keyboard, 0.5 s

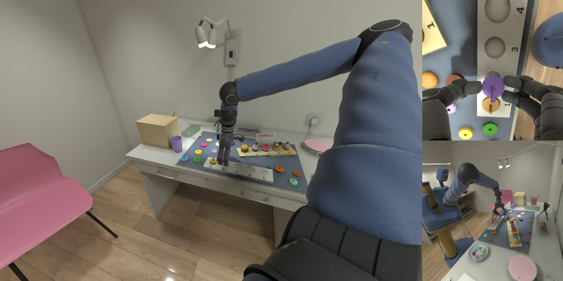R 76 483 594, 0 100 0, -31 0 -95, 34, tips 0 -30 158, 15 27 160, -15 27 160. Base. Head -37 31. Camera 535, 0 52 85, 100 0 0

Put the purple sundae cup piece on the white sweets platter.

> f14 x4 thumb 0 1 -1
